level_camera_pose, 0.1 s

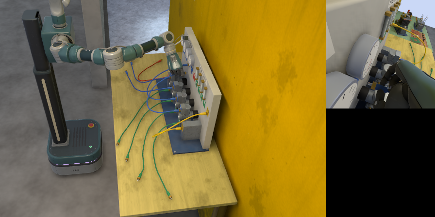R 158 1073 1437, 36 93 9, 16 4 -99, 0, tips 18 36 105, 19 57 107, 7 45 63, -10 42 56, -22 42 51. Base. Camera 1295, 3 68 73, 100 -5 0
R540768609536593509516504401000t500500500i500500500m500500500r500500500l500500500 B500500500

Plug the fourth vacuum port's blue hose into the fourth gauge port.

R542768610536593507510504401000t502518488i504481488r500499501
